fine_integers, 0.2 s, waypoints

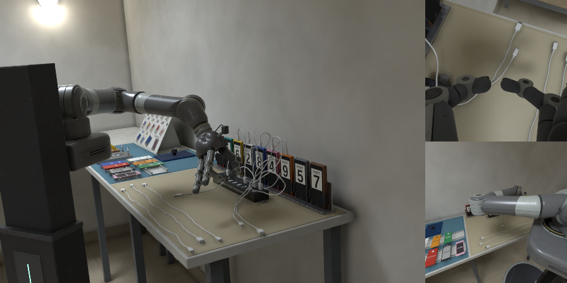R 310 -431 119, -19 -56 -81, -94 34 -1, 14, tips 0 -20 158, 30 122 159, 0 17 160, -30 123 159. Base. Camera -991 -1081 537, 86 47 -19, 46 -88 -7
31029,-43078,11888,14866,-21178,5019,1379,0,-1990,15764,3034,12241,15908,0,1719,16002,-3034,12259,15893,0,0,0

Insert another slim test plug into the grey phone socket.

28571,-44384,10507,12459,-21794,3616,1407,0,-1983,15776,3034,12524,15622,0,1757,16020,-3034,12505,15648,-1,0,0
